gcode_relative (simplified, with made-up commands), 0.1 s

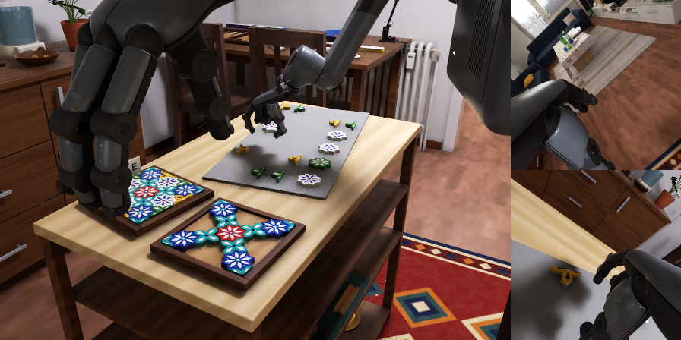R 489 -427 834, 1 1 -100, 88 -48 0, 37, tips 17 10 114, 27 83 115, 6 44 75, -13 40 67. L 428 443 1162, 0 1 -100, -49 -87 0, 96, tips 17 13 122, 29 -106 123, 6 -107 125, -18 -107 121. Base. Camera 315 716 1285, 16 -89 -44, -99 -17 -1

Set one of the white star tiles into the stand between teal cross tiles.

T1 G91 G1 X0.0 Y-27.6 Z-0.9 A-0.1 B0.0 C-4.1 S36.5
